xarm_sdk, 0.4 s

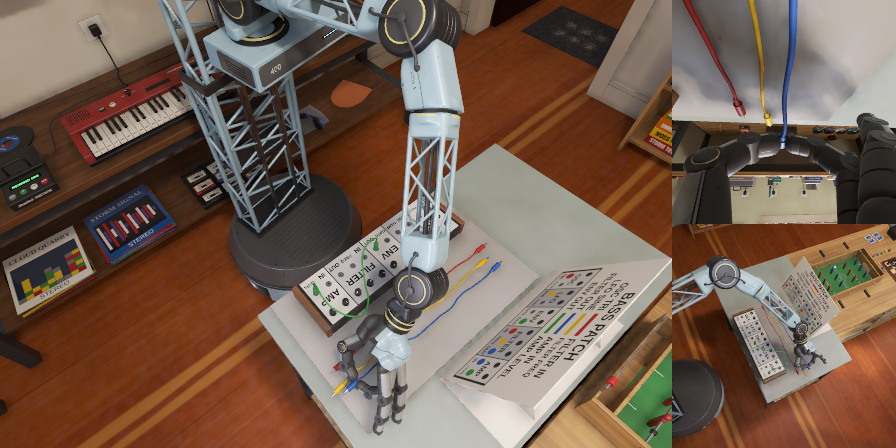R 776 -452 860, -5 -64 -77, 99 -12 3, 4, tips 0 -16 158, 30 102 173, 0 11 161, -30 96 175. Base. Camera 941 -617 1787, -42 39 -82, 74 67 -6
arm.set_servo_cartesian([775.9, -452.1, 860.3, 177.4, 39.8, 81.6])
arm.set_gripper_position(23)
arm.move_thumb(0.0, -16.2, 158.2)
arm.move_index(30.3, 102.0, 173.5)
arm.move_middle(0.0, 11.1, 160.7)
arm.move_ring(-30.3, 95.9, 175.4)
base.move(0.0, 0.0, 0.0)

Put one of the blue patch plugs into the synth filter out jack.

arm.set_servo_cartesian([774.8, -444.0, 944.4, 189.3, 41.7, 97.0])
arm.set_gripper_position(0)
arm.move_thumb(0.0, -4.2, 151.2)
arm.move_index(30.3, 102.0, 173.3)
arm.move_middle(0.0, -7.8, 148.7)
arm.move_ring(-30.3, 94.5, 175.8)
